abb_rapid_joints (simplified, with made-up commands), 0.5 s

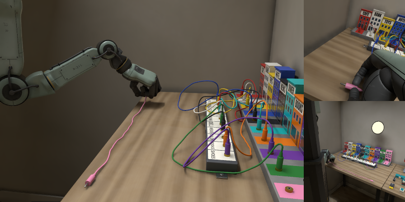R joints 7 -10 126 -5 -72 38, 531 -36 22, 25 26 -93, 78 -62 4, 0, tips 22 41 128, 25 65 130, 8 53 83, -14 48 74. Torso joints 541. Base. Camera 12 -1022 330, 46 84 -28, 88 -48 -1
MoveAbsJ [6.8,-10.3,126.4,-4.9,-72.5,38.2], v10, fine, tool0;
g_MoveTo 0.0;
Set_thumb [22.3,41.3,127.7];
Set_index [24.8,65.5,130.1];
Set_middle [8.3,52.5,82.8];
Set_ring [-13.6,48.4,74.0];
Set_torso [540.8];
Set_base [0.0,0.0,0.0];

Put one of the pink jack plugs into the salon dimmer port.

MoveAbsJ [16.0,-0.9,132.5,-10.2,-88.7,12.8], v300, fine, tool0;
Set_thumb [23.4,49.3,125.0];
Set_index [26.1,58.8,126.8];
Set_middle [8.3,53.6,76.0];
Set_ring [-13.6,50.2,68.1];
Set_base [-0.1,0.0,0.0];
